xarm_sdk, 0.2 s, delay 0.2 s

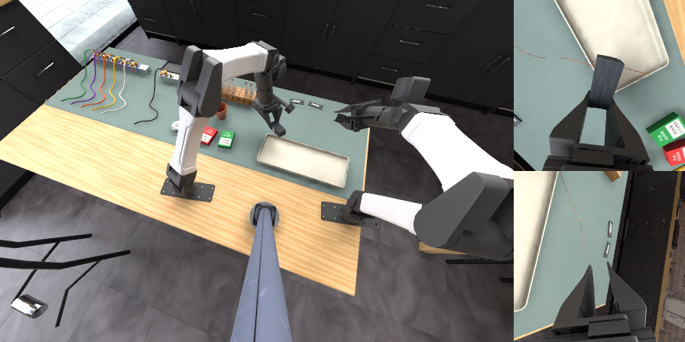R 362 -203 155, 64 39 -66, 62 24 74, 26. L 360 12 69, -17 -18 -97, -62 78 -4, 30. Camera -101 9 622, 41 6 -91, 16 -99 0
right.set_servo_cartesian([361.5, -203.3, 154.5, 131.6, -5.2, 116.9])
right.set_gripper_position(295)
left.set_servo_cartesian([360.2, 11.9, 69.1, -177.5, -14.1, -142.2])
left.set_gripper_position(345)

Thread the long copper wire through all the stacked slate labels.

right.set_servo_cartesian([375.6, -297.2, 157.4, 144.7, -2.3, 96.8])
left.set_servo_cartesian([341.6, -3.6, 85.4, -172.8, -8.3, -158.7])
left.set_gripper_position(295)
